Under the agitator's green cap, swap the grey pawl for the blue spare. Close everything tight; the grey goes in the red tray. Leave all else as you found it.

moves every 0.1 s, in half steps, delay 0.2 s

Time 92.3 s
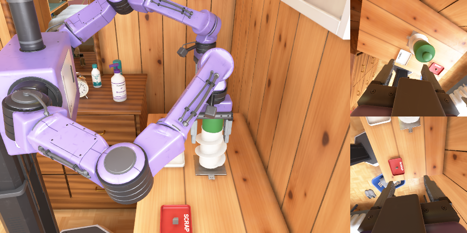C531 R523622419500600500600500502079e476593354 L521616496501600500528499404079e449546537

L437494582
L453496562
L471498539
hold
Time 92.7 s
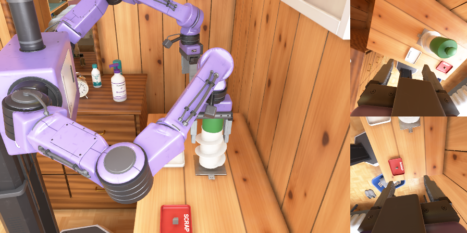C531 R523622419500600500600500502079e476593354 L511614510501600499527499404079e438543551

hold
hold
hold
hold
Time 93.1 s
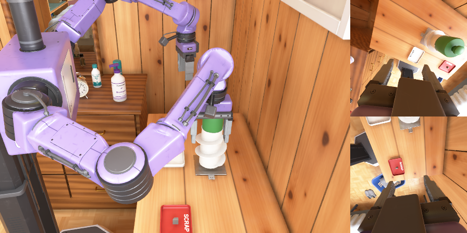C531 R523622419500600500600500502079e476593354 L509614512500600500527499404079e437542552

hold
hold
hold
hold
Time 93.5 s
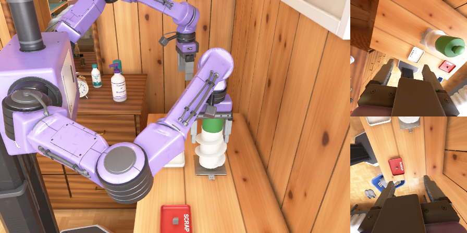C531 R523622419500600500600500502079e476593354 L509614513500600500527500404079e437542552

hold
hold
hold
hold
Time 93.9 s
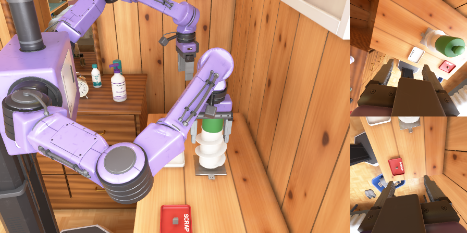C531 R523622419500600500600500502079e476593354 L509614513500600500527500404079e437542552

done
